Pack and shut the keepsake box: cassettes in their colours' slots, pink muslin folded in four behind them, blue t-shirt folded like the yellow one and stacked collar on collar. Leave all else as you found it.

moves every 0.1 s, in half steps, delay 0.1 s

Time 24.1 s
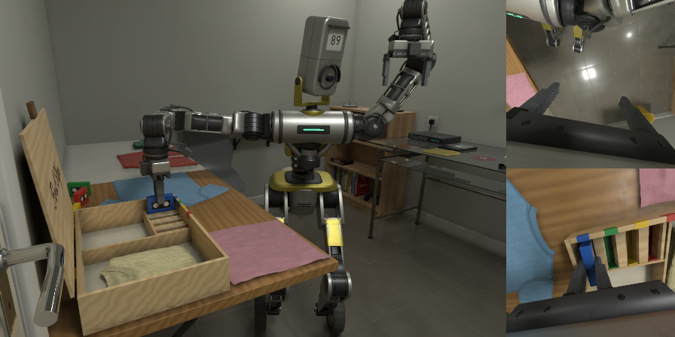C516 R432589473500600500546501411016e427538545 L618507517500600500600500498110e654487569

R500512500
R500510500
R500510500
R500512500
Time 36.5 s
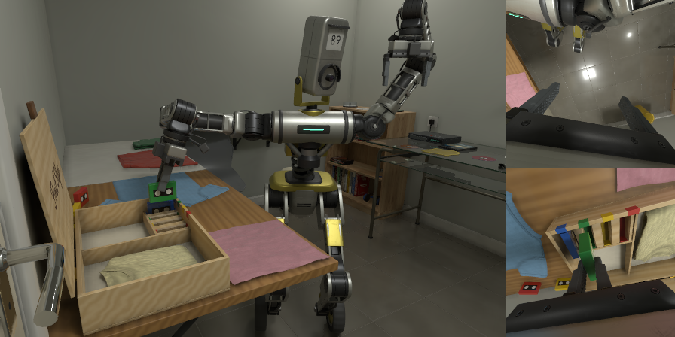C516 R436577463469594484546500411016e429536539 L618507517500600500600500498110e654487569

R501512498
R500504500
hold
hold
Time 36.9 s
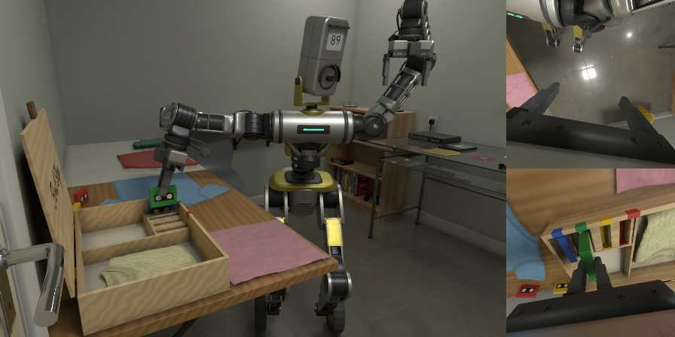C516 R436578463469594484546500411016e429536539 L618507517500600500600500498110e654487569

hold
R497502501
R496504501500498500500
R496508501
R498510499
R500512500
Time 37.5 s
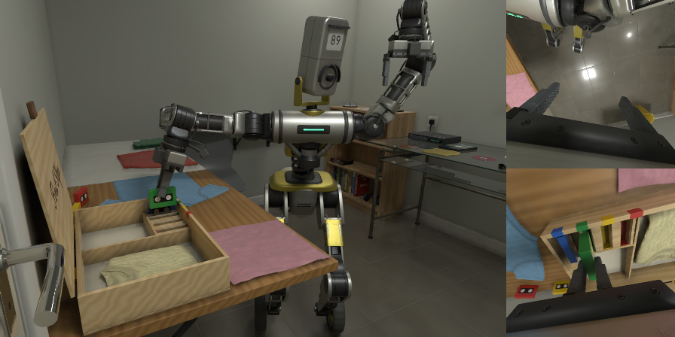C516 R435580463469594484547500412016e429537540 L618507517500600500600500498110e654487569

R500512500
R500512500
R500510500
R500510500
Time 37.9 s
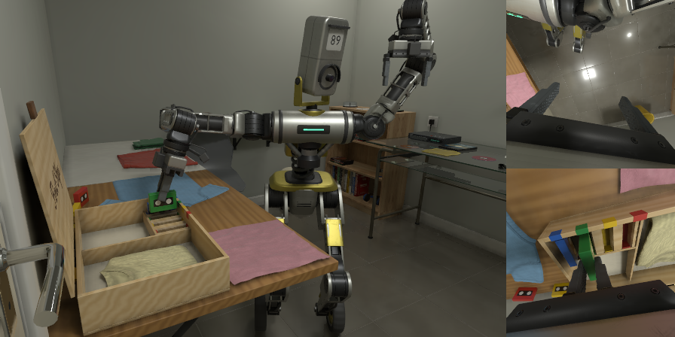C516 R435583463469594484547500412016e429538540 L618507517500600500600500498110e654487569

R500510500
R500512500
R500512500
R500510500
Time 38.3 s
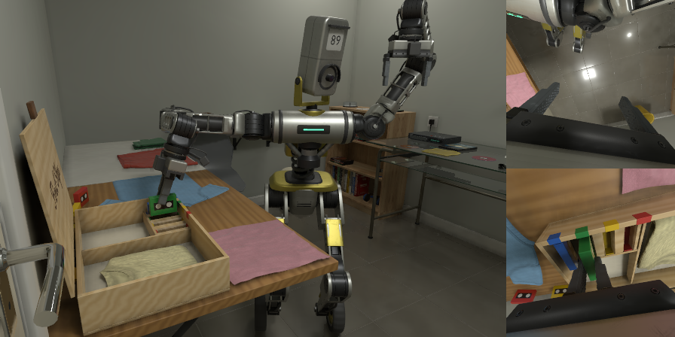C516 R435585463469594484547500412016e429538540 L618507517500600500600500498110e654487569

R500510500
R500512500
R500512500
R500510500
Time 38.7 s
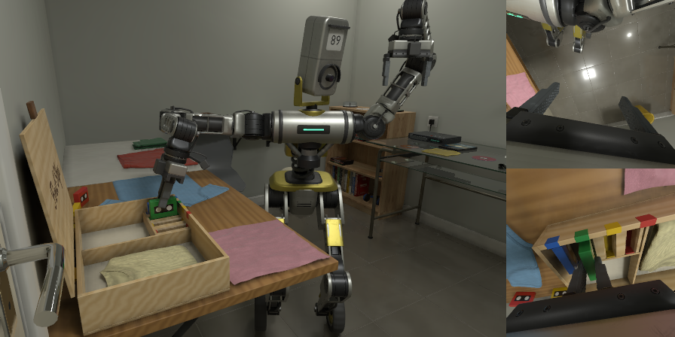C516 R435587463469594484547500411016e429539540 L618507517500600500600500498110e654487569

R500510500
R500512500
R499512502
R499510502
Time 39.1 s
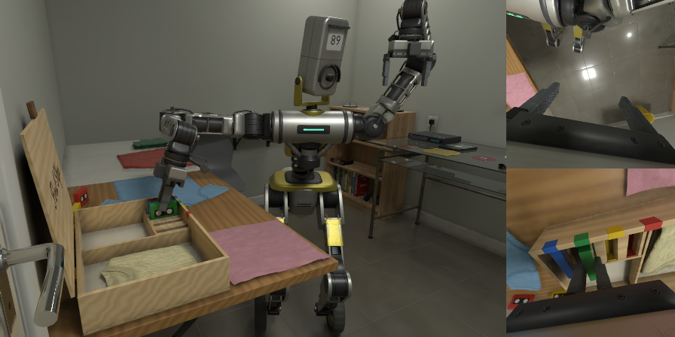C516 R435590463469594484547500412016e429540540 L618507517500600500600500498110e654487569

R500510500
R503512499
R503512499
R500510500
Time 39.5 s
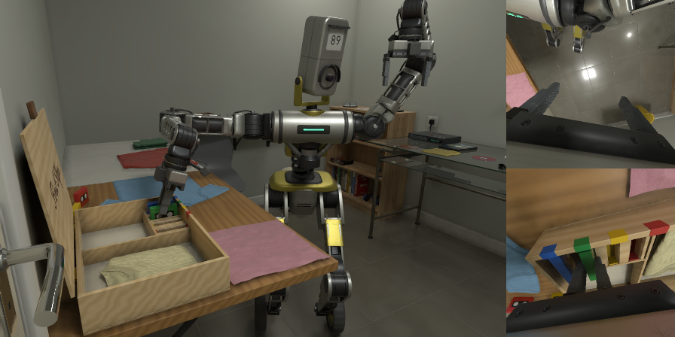C516 R436592463469594484547500412016e429540540 L618507517500600500600500498110e654487569

R500510500
hold
R500502500
hold
hold
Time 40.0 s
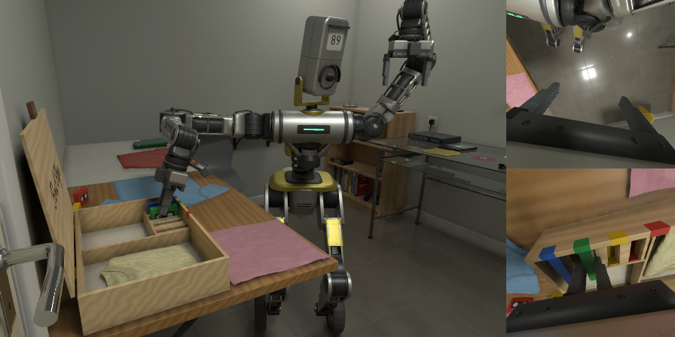C516 R436592463469594484547500411016e429540540 L618507517500600500600500498110e654487569

hold
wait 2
R500502500501500498510
R500502500501500498508
hold
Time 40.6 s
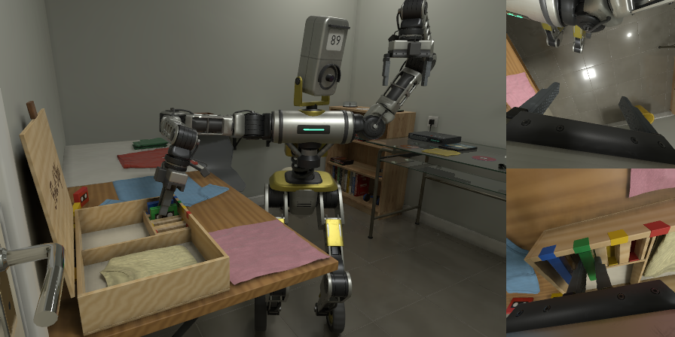C516 R436593463470594484547500412024e429540540 L618507517500600500600500498110e654487569

hold
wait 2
R501490503
R503478503
R506470502
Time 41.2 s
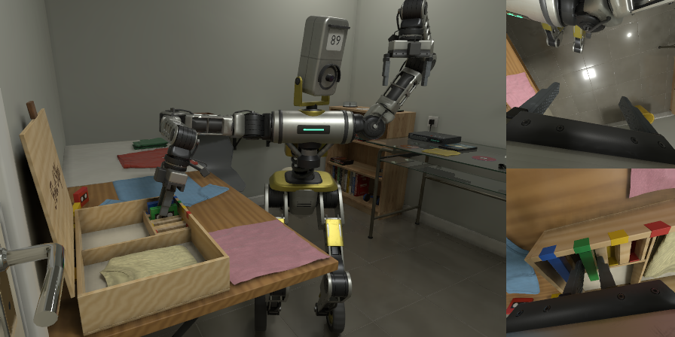C516 R436591464470594484547500411024e428540540 L618507517500600500600500498110e654487569

R506466502
R505466504500502500500
R501468503501508498500
R496472507502514494500
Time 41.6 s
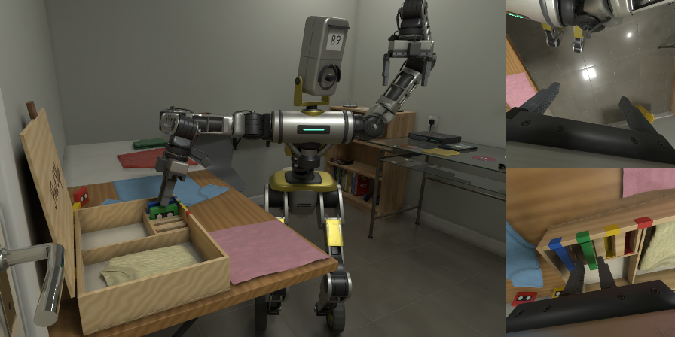C516 R437584464470594484545500411024e429538540 L618507517500600500600500498110e654487569

R489472513503520490503
R479472520504524489500
R472474527504528489500
R467476531502528488500
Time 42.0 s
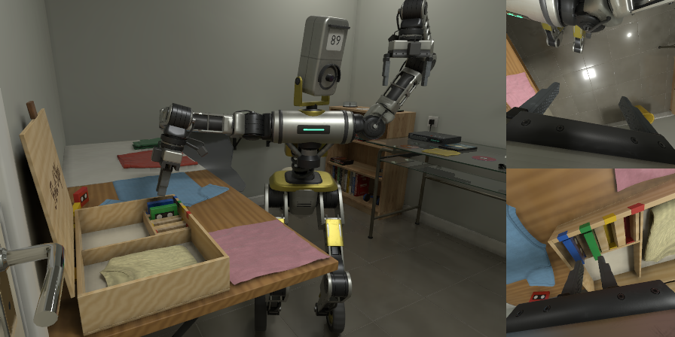C516 R433577468475596491530499405027e428538542 L618507517500600500600500498110e654487569

R464480532502528488500
R462486532504528489500
R463490528504526489504
R465496522499528489500
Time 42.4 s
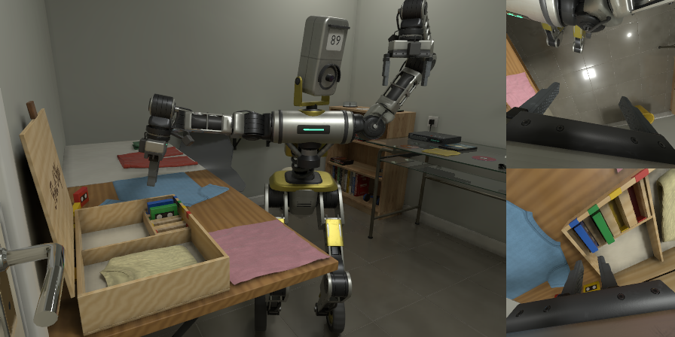C516 R424573475484599498507499400031e427538546 L618507517500600500600500498110e654487569

R468498519496528492500
R469500517496528494500
R467500517494528494500
R467500517493528496500
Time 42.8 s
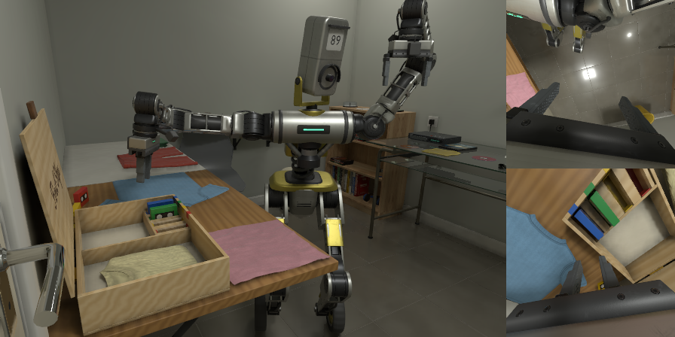C516 R418573479489599498487496401031e426540550 L618507517500600500600500498110e654487569

R467500517493530496503
R468500515491530495500
R467500512492528493504
R465500512494528494500
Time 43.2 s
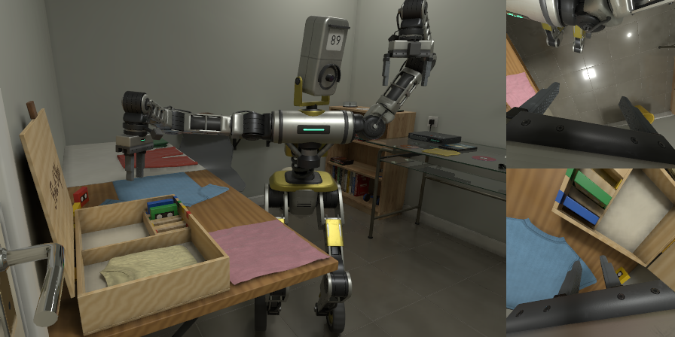C516 R410573483493600493463491408035e425542554 L618507517500600500600500498110e654487569

R465500512493528496500
R465500510493528496500
R465500510493528496503
R464500507491528495500
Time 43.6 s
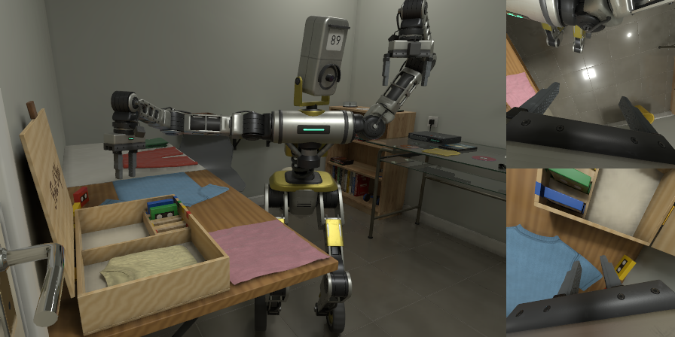C516 R403573485495599490445489417038e425543556 L618507517500600500600500498110e654487569

R465500505491528495500
R466500501494528494500
R465500499494530494500
R463500496490528497500
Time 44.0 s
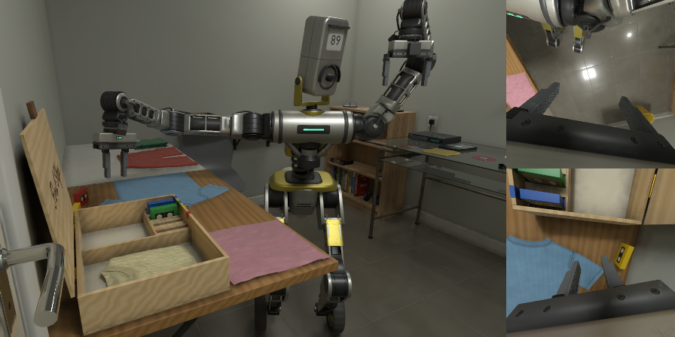C516 R395573486497599485428488432038e425542556 L618507517500600500600500498110e654487569

R459502495490528499503
R456506492489528501500
R455512489489526503500
R456516488488524504500
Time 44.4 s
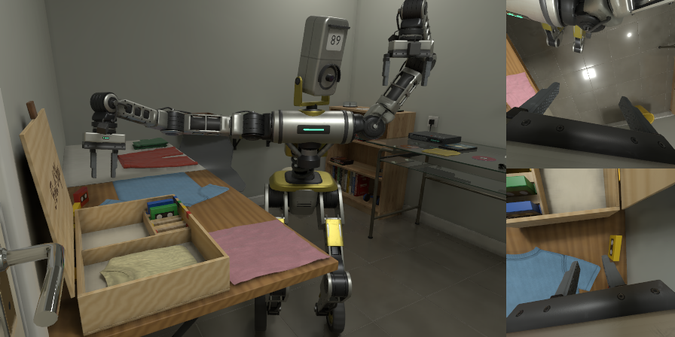C516 R386574484494597478415484450041e425542555 L618507517500600500600500498110e654487569

R458518488488522504500
R462518488491520503500
R466516489491518501500
R472514489493514502500
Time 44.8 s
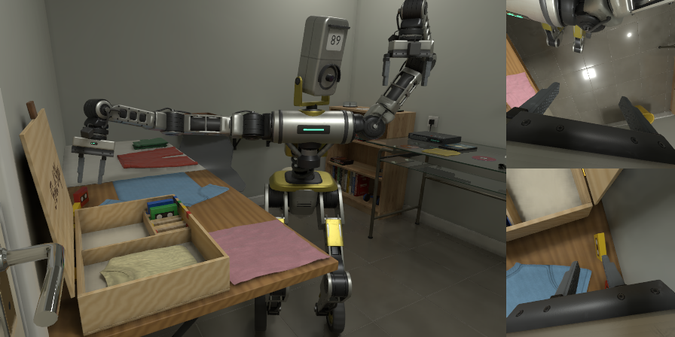C516 R376578481487595472408478468041e425543553 L618507517500600500600500498110e654487569

R477512493495512503500
R481510494495510503500
R485508495495508503500
R493504496
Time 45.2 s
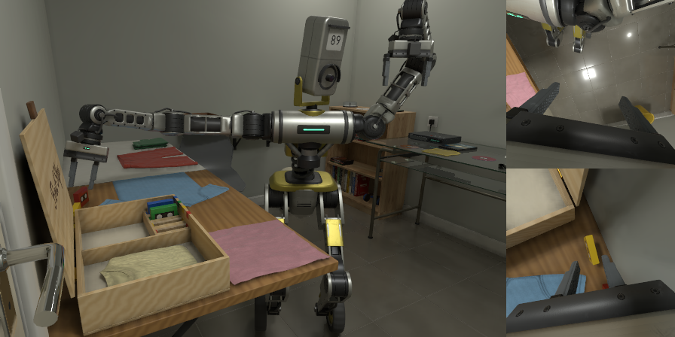C516 R372581480483594469406475476041e426543552 L618507517500600500600500498110e654487569

hold
hold
hold
R498506499
R497514497501498498500
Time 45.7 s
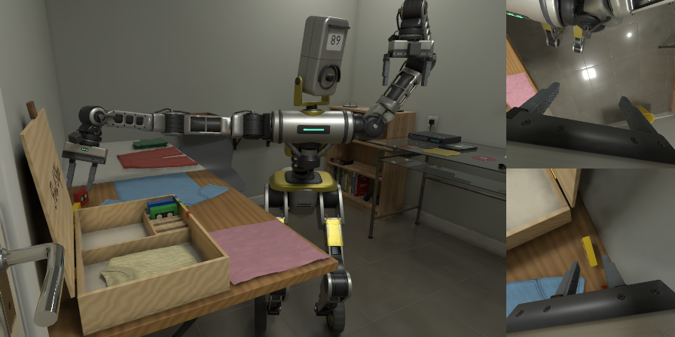C516 R371581479483593469406475477041e426543552 L618507517500600500600500498110e654487569

R496522492501496498500
R495528490501496498497
R494530492501496498500
R495530490501496498500
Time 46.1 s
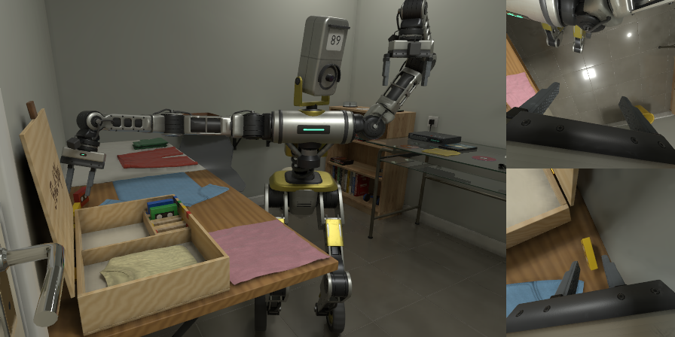C516 R370587478485594469406477474038e426543548 L618507517500600500600500498110e654487569

R495530490501496498500
R495530490500498500497
R495530490500498500500
R495528490
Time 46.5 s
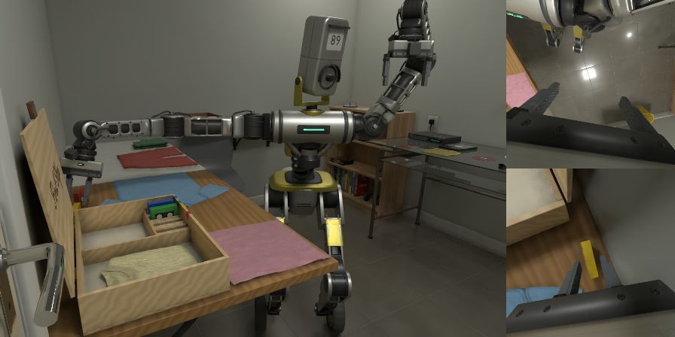C516 R369594475487594469407478472035e427544543 L618507517500600500600500498110e654487569

R498524493
R499516496
R499508497
hold
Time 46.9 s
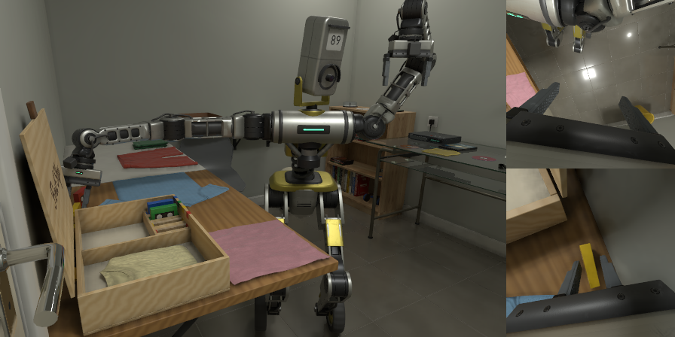C516 R369598474487594469407478472035e428545541 L618507517500600500600500498110e654487569

hold
hold
R500500500500500500496
hold
R500500500500500500496
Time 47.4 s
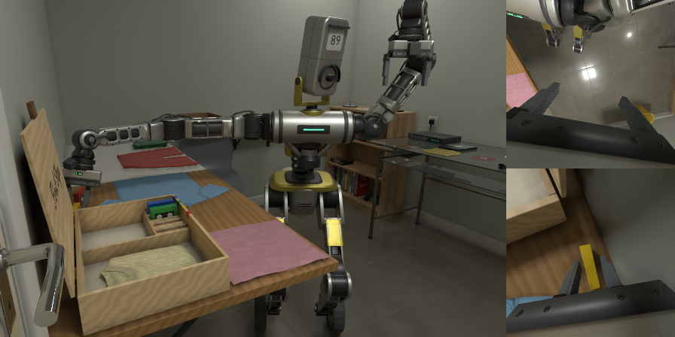C516 R369598474487594469407478472031e428546541 L618507517500600500600500498110e654487569

hold
R500500500500500500496
hold
R500500500500500500496
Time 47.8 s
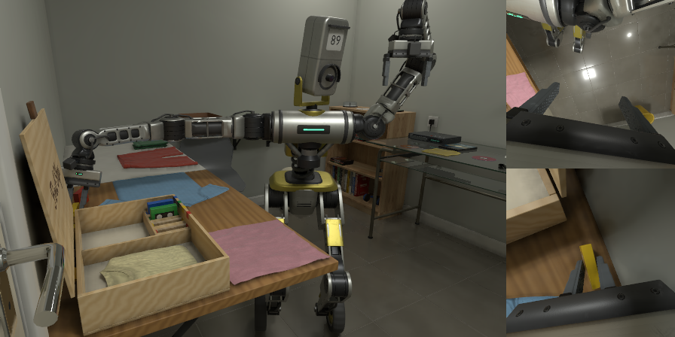C516 R369598474487594469407478472023e428546541 L618507517500600500600500498110e654487569

hold
R500500500500500500496
hold
R500500500500500500496
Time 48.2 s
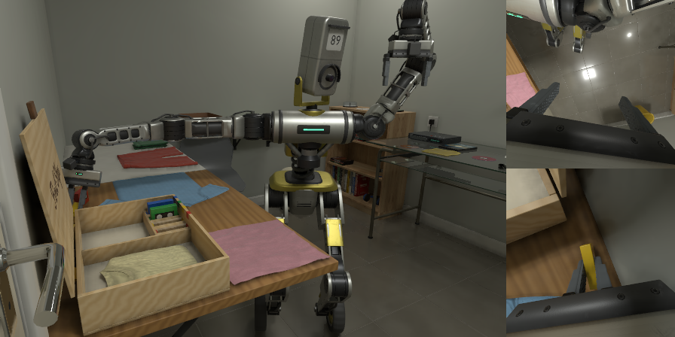C516 R369598474487594469407478472016e428546541 L618507517500600500600500498110e654487569

hold
R500500500500500500496
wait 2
R501490503
R500480506
R501472511
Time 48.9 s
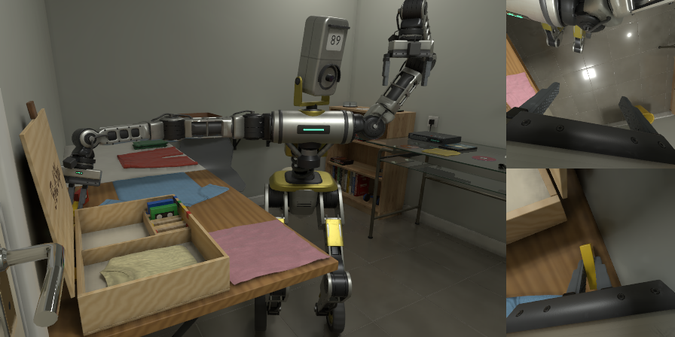C516 R369595475487594469407478472016e428545542 L618507517500600500600500498110e654487569

R503468511
R506462513
R511460512501498498500
R519458513504490495500
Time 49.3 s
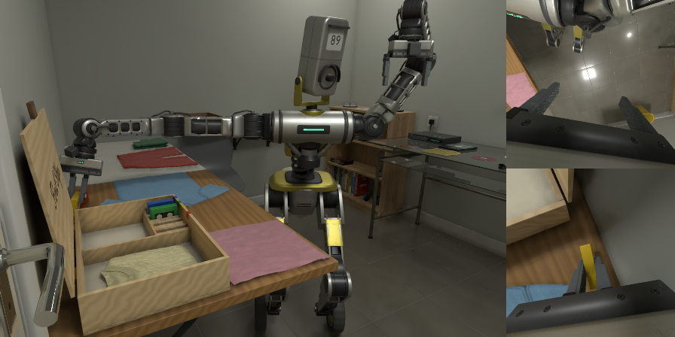C516 R371586478488594469407479470016e427543546 L618507517500600500600500498110e654487569

R527458513507482492500
R535456514509478490500
R541454516510474489500
R547458517508474488500
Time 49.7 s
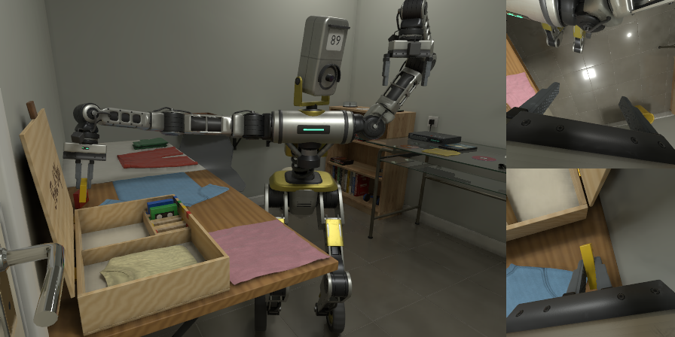C516 R378578481499597474412487455016e427540546 L618507517500600500600500498110e654487569

R548464520508474488500
R546472519510474489500
R545478517510474489500
R542488514508472490500
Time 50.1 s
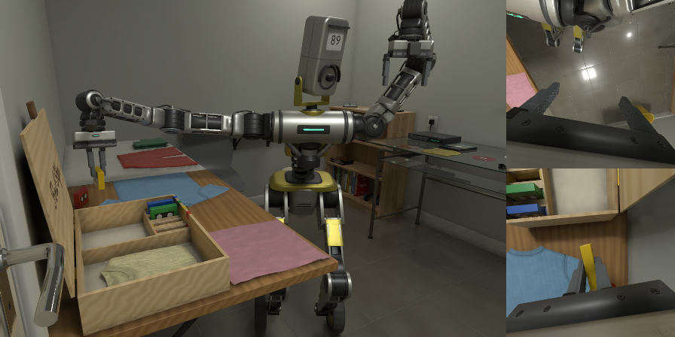C516 R389571485513598482424499436016e427539547 L618507517500600500600500498110e654487569

R537494510502470494500
R535498507501470496500
R537498504501470498500
R538498500501470498500
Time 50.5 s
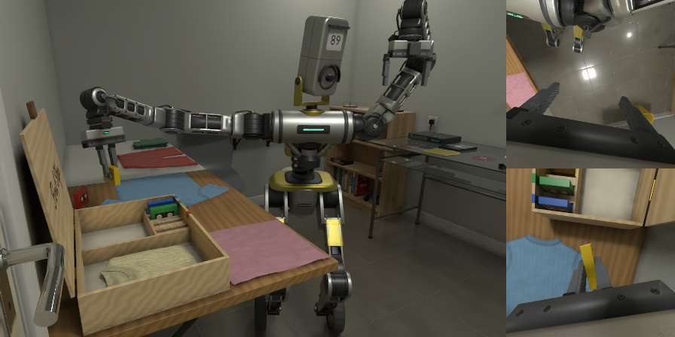C516 R396570486518597487438501421016e426540549 L618507517500600500600500498110e654487569

R539498498499470497500
R538498493499470497500
R539498492501470498500
R540498488500470500500
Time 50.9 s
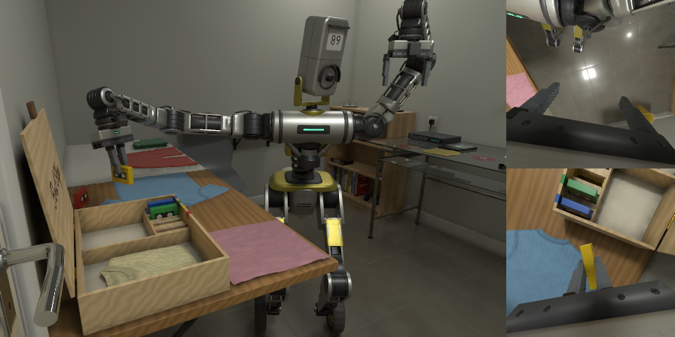C516 R406570485522597492461501408016e426541549 L618507517500600500600500498110e654487569

R540498486498470499500
R539500483499470497500
R540500481501470498500
R540500480501470498500e505488478
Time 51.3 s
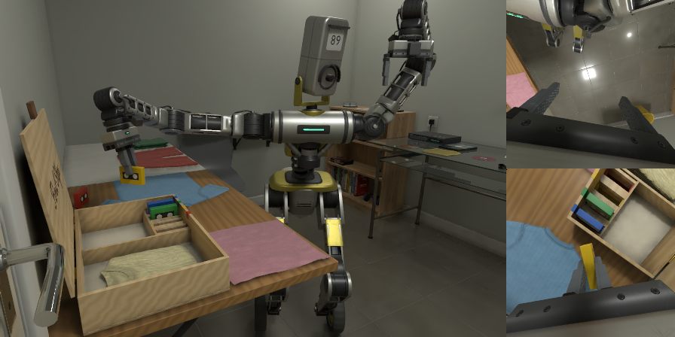C516 R414570482524597496481501402016e427540547 L618507517500600500600500498110e654487569

R539498477501470498500
R540498475499472497500
R540500473499472497500
R538500473498470499500
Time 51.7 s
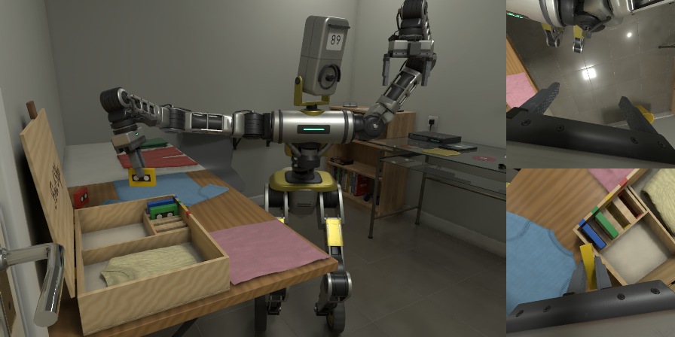C516 R423569476526597501503501400016e428538541 L618507517500600500600500498110e654487569

R539500471500470500500
R544502462500470500500
R547504454500470500500
R547508448500472500500
